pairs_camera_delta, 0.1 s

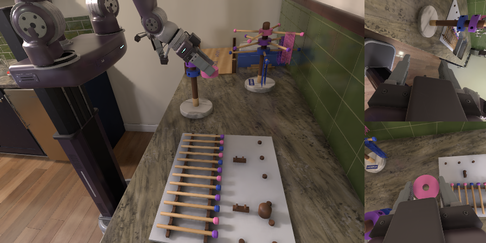R 92 -183 690, 78 54 32, -7 58 -81, 57. L -102 -329 1030, 35 91 -24, -6 -23 -97, 66. Base. Camera 508, -11 -82 -57

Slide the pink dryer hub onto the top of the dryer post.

R: position x=-28 y=-52 z=+20 rotation rx=-0.6 ry=-3.7 rz=-2.5 grip=-10 | L: position x=+0 y=+0 z=+0 rotation rx=+0.1 ry=+0.0 rz=-0.1 | base forward=+0 left=+0 turn_left=+0.0
